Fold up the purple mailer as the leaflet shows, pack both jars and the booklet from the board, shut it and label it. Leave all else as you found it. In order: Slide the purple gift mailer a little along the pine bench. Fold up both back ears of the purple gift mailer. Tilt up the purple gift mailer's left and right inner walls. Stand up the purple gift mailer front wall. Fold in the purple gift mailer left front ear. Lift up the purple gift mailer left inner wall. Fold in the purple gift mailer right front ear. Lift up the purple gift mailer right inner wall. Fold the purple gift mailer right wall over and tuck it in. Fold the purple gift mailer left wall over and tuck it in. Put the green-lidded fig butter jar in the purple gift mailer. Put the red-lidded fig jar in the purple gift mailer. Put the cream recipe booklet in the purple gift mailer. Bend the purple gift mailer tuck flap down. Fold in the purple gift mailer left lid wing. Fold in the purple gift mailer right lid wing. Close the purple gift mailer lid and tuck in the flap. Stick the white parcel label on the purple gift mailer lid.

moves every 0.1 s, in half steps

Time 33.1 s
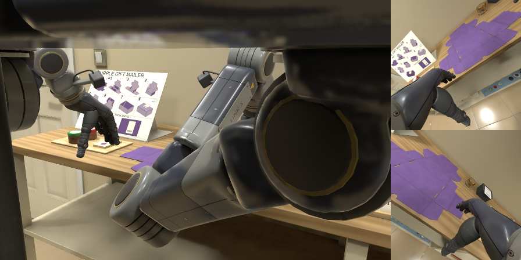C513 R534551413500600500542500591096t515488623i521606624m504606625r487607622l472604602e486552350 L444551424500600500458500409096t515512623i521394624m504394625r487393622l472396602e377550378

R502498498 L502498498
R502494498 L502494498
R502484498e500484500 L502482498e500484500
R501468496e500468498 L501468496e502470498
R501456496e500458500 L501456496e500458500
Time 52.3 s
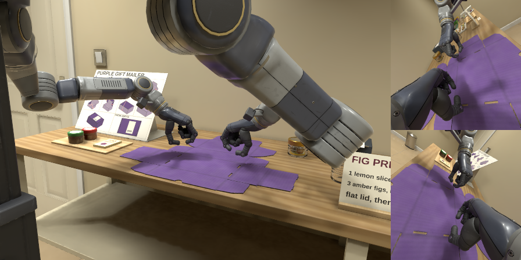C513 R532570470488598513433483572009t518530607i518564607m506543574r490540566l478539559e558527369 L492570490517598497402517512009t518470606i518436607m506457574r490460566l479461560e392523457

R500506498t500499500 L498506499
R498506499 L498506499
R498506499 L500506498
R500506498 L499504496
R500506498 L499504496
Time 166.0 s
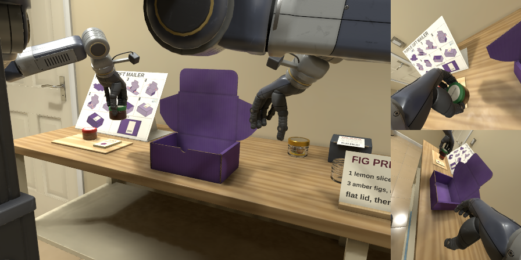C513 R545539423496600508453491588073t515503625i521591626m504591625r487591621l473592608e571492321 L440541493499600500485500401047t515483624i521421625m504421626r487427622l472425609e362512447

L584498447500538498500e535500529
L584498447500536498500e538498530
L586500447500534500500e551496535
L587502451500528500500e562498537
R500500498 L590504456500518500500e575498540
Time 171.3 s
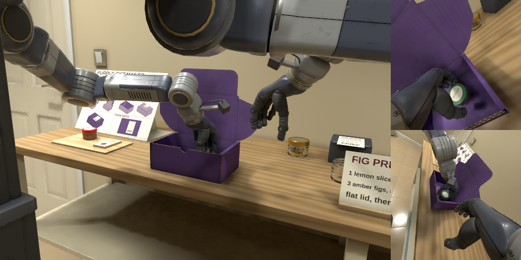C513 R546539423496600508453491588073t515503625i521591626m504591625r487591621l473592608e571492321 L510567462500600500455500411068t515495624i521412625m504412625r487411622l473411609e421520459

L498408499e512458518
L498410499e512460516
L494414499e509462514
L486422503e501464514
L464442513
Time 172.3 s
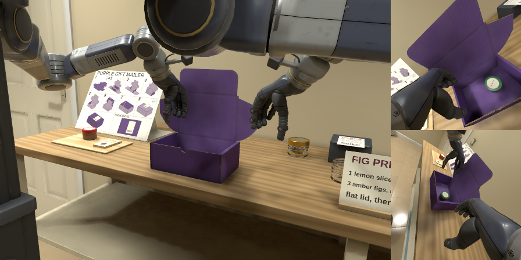C513 R545539423496600508453491588073t515503625i521591626m504591625r487591621l473592608e571492321 L484541471500600500455500411068t515495624i521412625m504412625r487411622l473411609e400510465

L400502536e395510473
L402500537e397510465
L405502543e404508459
L407504551i500499500l500497499e411506453
L412504555e423504452
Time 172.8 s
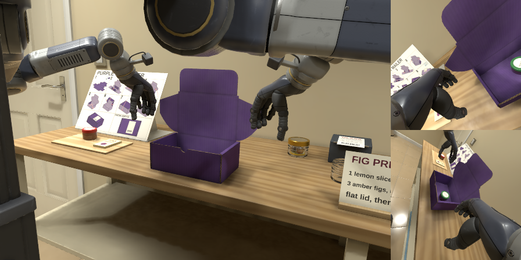C513 R545539423496600508453491588073t515503625i521591626m504591625r487591621l473592608e571493321 L458542484500600500454500411068t515495624i521412625m504412625r487411622l473410609e372513455

L416506561t500501500m500499500r500499500e436502453
L419508566e447502457
L419508568t500501500i500499500m500499500r500499500e456500461
L421508568t500501500m500499500e466498467
L421508568t500501500i500499500m500499500r500499500l500499500e473498473
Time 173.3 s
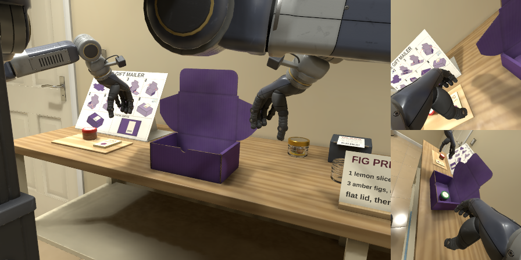C513 R545539423496600508453491588073t515503625i521591626m504591625r487591621l473592608e571492321 L436544502500600500454500411070t515496624i521411625m504411625r487410622l473409608e357513443

L419508568t500501500e481498480
L419508568t500501500i500499500m500499500r500499500e484496485
L421508568t500501500l500499500e490494492
L421508568t500501500i500499500m500499500r500499500e496492499
L421508568t500501500m500499500l500499500e501492504
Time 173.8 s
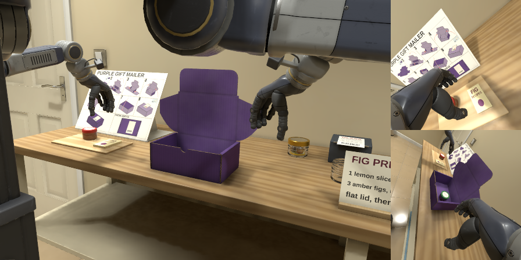C513 R545539423496600508453491588073t515503625i521591626m504591625r487591621l473592608e571492321 L416547520500600499454500411072t515497625i521410625m504410625r487409622l473408608e353512439

L421508568t500501500i500499500m500499500r500499500e505490511
L423508567t500501500
L429506564
L455504537
L484500510
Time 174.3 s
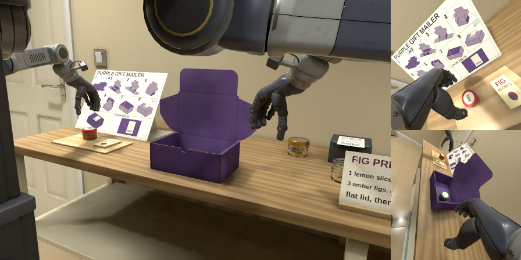C513 R545539424496600508453491588073t515503625i521591626m504591625r487591621l473592608e571492321 L398549537501600499454500411074t515498625i521409625m504409625r487408622l473407608e356510443

hold
hold
hold
hold
L501500498
hold
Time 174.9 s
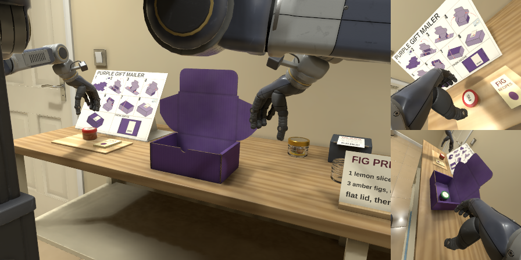C513 R545539424496600508453491588073t515503625i521591626m504591625r487591621l473592608e571492321 L397549537500600500455500411074t515498625i521409625m504409625r487408622l473407608e356510443

hold
hold
L503534497
L505570497r500501500l500501500e511530493
L503578497t500495500i500503500m500502500e511532493
L501568498t500497500m500503500r500503500l500503501e513530495
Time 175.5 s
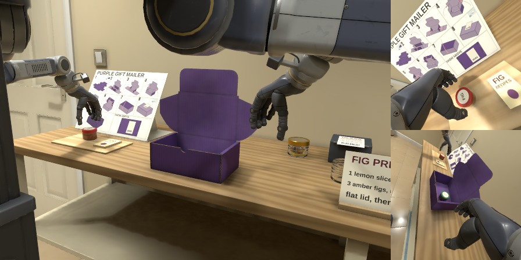C513 R545539424496600508453491588073t515503625i521591626m504591625r487591621l473592608e571492321 L398561536500600500455500411072t515497625i521409625m504409625r487409622l473408608e357515442

L501558498t500497500m500501500e514526497
L501544498t500489500i500506500m500504500
L499522496t500497500i500502500m500501500
L499504496t500502500i500499500m500501500
hold
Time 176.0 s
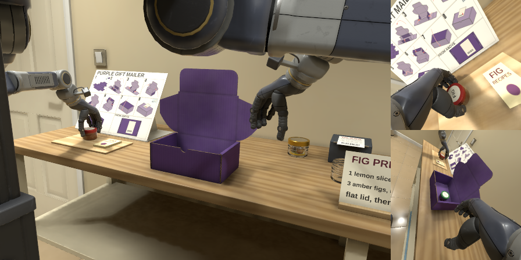C513 R545539424496600508453491588073t515503625i521591626m504591625r487591621l473592608e571492321 L398571536500600500454500411063t515491625i521414625m504412625r487411622l473410609e359519441

Lt500501500i499500500r500503500l500502501
Lt500494500i500504500m500501500
Lt500499500i500502500m500502500
Lt500494500i500504500m500503500
Lt500500499i500502500m500504500r500503500l500502500
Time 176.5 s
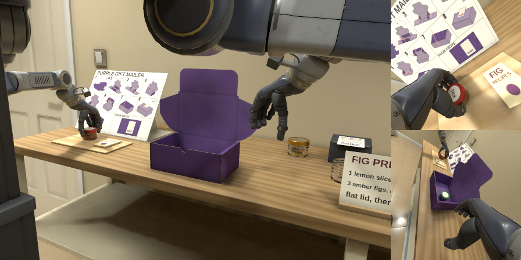C513 R545539424496600508453491588073t515503625i521591626m504591625r487591621l473592608e571492321 L398571536500600500455500411059t515489625i521416625m504414625r487414622l473412610e359519440

Lt500496500i500503500m500501500l500502500
Lt500499500i500502500m500503500r500503500l499500499
Lt500496500i500502500m500501500r500503500l499503499
Lt500490499i500505500m500503500r500504500l500505500
Lt501484498i500509499m500505499r500506500l500507500
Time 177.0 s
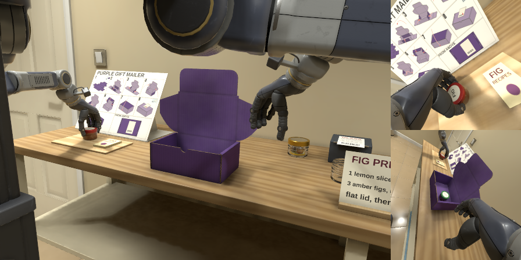C513 R545539423496600508453491588073t515503625i521591626m504591625r487591621l473592608e571492321 L398571536500600500455500411050t515484624i521420625m504418625r487419622l473417609e359519440

Lt501481497i500511499m500506499
Lt501486498i500510499m500504499l500502500
Lt501484497i499512498m500507499r500503500l500503500
Lt502482496i499513498
Lt502481496i499514498m500508499r500503500
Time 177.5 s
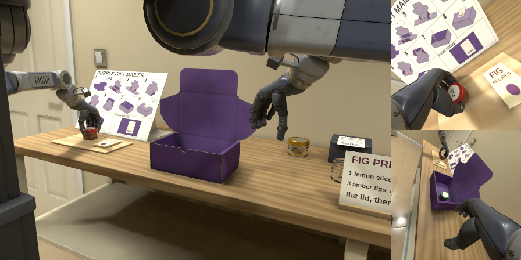C513 R545539424496600508453491588073t515503625i521591626m504591625r487591621l473592608e571492321 L398571536500600500455500411046t515481624i521421625m504420625r487426622l473424609e359519440

Lm501507499l500501500
Lt501482496
hold
Lt500483497i500512499m500506499
Lt500484497
Li499511499
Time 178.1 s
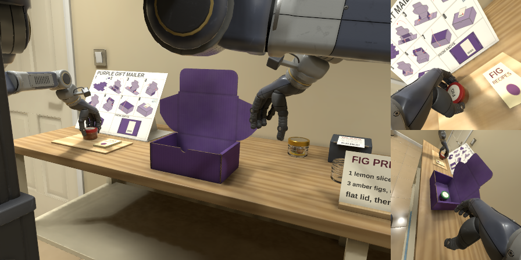C513 R545539423496600508453491588073t515503625i521591626m504591625r487591621l473592608e571492321 L398571536500600500455500411046t515482624i521421626m504420625r487427622l473424609e359519440

Lt501485497
Lt501486498i499510499m500505499
L498496500
Lt501486498
L500498498m501505499
Lt501487498
L499478496i500509499
